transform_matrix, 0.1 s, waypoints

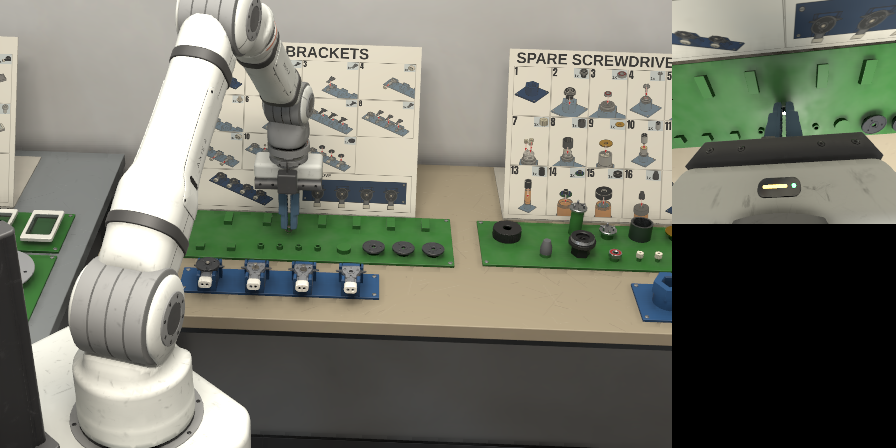R 583 275 27, 1 0 -100, 67 -74 1, 5. Base. Camera -545 -913 1024, 62 59 -52, 70 -71 2
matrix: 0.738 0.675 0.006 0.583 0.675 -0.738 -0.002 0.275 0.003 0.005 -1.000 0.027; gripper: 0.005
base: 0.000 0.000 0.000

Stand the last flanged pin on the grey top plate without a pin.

matrix: 0.740 0.673 0.006 0.578 0.673 -0.740 -0.002 0.251 0.003 0.005 -1.000 0.057; gripper: 0.000
base: -0.001 0.000 0.000
